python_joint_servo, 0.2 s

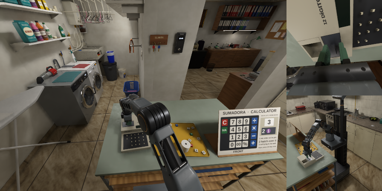R joints -25 43 78 -2 60 -66, 556 224 92, 0 -4 -100, -100 -3 0, 27. Torso joints 497. Base. Camera 28 159 702, 82 -7 -57, -9 -100 0
arm.servo_j([-0.435, 0.756, 1.360, -0.037, 1.044, -1.149])
arm.gripper.move(0.027)
torso.move(0.497)
base.move(0.000, 0.000, 0.000)

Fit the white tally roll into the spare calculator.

arm.servo_j([-0.414, 0.681, 1.480, -0.159, 1.078, -0.984])
arm.gripper.move(0.067)
